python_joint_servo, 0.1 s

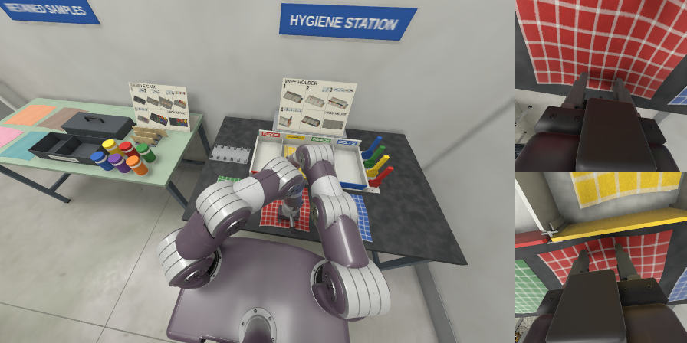R joints -14 81 -7 76 0 30 13, 532 -73 16, 0 0 -100, 3 -100 0, 50. L joints -45 50 38 78 -1 14 47, 332 -81 18, 0 0 -100, 2 -100 0, 50. Torso joints 826. Base. Camera 16 10 865, 57 9 -82, 16 -99 0
right.servo_j([-0.243, 1.411, -0.116, 1.323, -0.002, 0.526, 0.219])
right.gripper.move(0.050)
left.servo_j([-0.786, 0.867, 0.667, 1.360, -0.014, 0.249, 0.820])
left.gripper.move(0.050)
torso.move(0.826)
base.move(0.000, 0.000, 0.000)

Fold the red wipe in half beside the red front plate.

right.servo_j([-0.243, 1.438, -0.145, 1.331, -0.002, 0.518, 0.219])
left.servo_j([-0.784, 0.850, 0.736, 1.295, -0.002, 0.259, 0.807])
